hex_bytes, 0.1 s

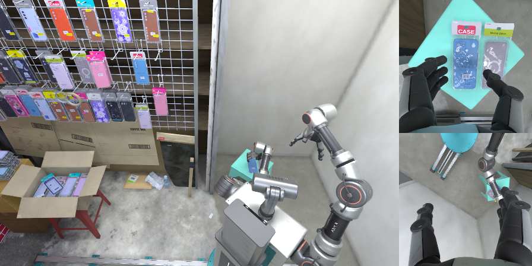R 553 830 772, 0 100 0, -67 0 74, 126, tips 0 -75 145, 23 74 147, 0 74 147, -23 74 147. L 474 1459 1242, 3 95 30, 100 -1 -7, 69, tips 0 44 145, 23 -43 147, 0 -43 147, -23 -43 147. Base. Camera 1995, 0 68 73, 100 0 0

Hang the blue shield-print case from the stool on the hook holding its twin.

8008008008008008000008008008008008008008008008008008008007E08048818177C37E0723800800800800800800800800800800800800800800800
